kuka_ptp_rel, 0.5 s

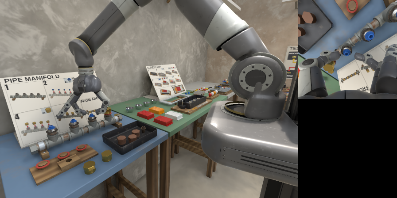R joints 4 36 14 93 -27 62 -36, 646 65 951, 0 0 -100, 84 54 0, 39, tips 0 -33 158, 30 121 160, 0 30 160, -30 124 157. Torso joints 758. Base. Camera 119 510 1199, 45 -85 -27, -88 -47 -1

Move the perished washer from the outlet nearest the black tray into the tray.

PTP_REL {A1 -0.07, A2 0.54, A3 -0.09, A4 0.22, A5 0.11, A6 -0.87, A7 0.40}
SET_index({index_x 0.0, index_y -1.1, index_z 0.5})
